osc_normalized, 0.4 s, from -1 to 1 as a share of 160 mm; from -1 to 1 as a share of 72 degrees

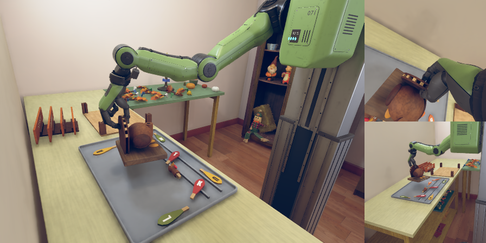R 651 -220 209, -39 -4 -92, 92 -7 -39, 15, tips 14 31 123, 23 60 124, 7 61 124, -10 43 56. Base. Camera 796 454 495, -46 -81 -37, -88 47 6

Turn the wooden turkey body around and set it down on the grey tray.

[0.085, 0.038, -0.067, -0.065, -0.040, 0.295, 0.99, 0.000, 0.000, 0.000, 0.000, 0.000, 0.000, 0.000, 0.000, 0.000, 0.000, 0.000, 0.000, 0.000, 0.000, 0.000]
